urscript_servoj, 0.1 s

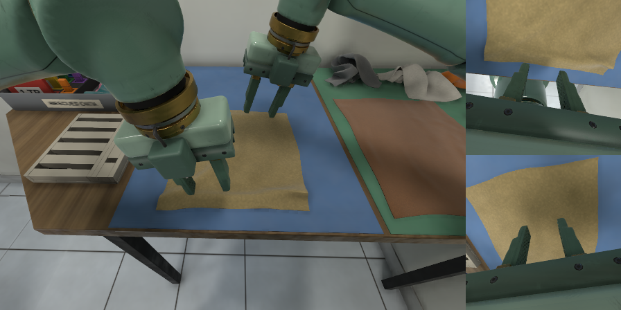R joints 126 24 -79 88 -116 112 29, 631 -55 68, 4 22 -97, 0 -98 -22, 42. L joints 124 27 -72 123 -113 113 62, 459 37 61, 0 -20 -98, 0 -98 20, 42. Torso joints 38. Base. Head 0 49. Camera 307 0 296, 66 0 -75, 0 -100 0
servoj([2.2038, 0.4153, -1.3847, 1.5275, -2.0268, 1.9547, 0.5120]) # right
rq_move(158) # right
servoj([2.1639, 0.4674, -1.2628, 2.1498, -1.9688, 1.9706, 1.0819]) # left
rq_move(157) # left
set_torso([0.038])
set_base([0.000, 0.000, 0.0000])
set_head([-0.0001, 0.8497])

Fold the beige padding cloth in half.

servoj([2.2437, 0.2710, -1.4697, 1.3318, -2.0653, 1.9713, 0.4448]) # right
servoj([2.2058, 0.3751, -1.3258, 2.0932, -1.9943, 2.0064, 1.0925]) # left
